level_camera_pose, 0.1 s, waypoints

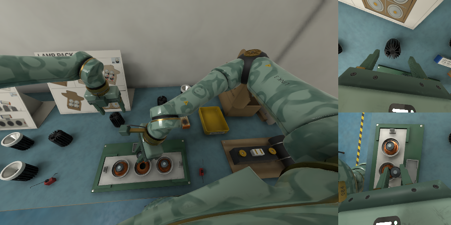R -110 423 131, -48 86 -19, -37 -1 93, 29. L -252 397 318, -1 100 0, 99 1 16, 80. Base. Camera 499, 0 79 61, 100 0 0
R473606283452586481463499593029 L437599329499600500599501516080 B500500500

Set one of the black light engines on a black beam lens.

R473609277453585479460500592023 B500501500
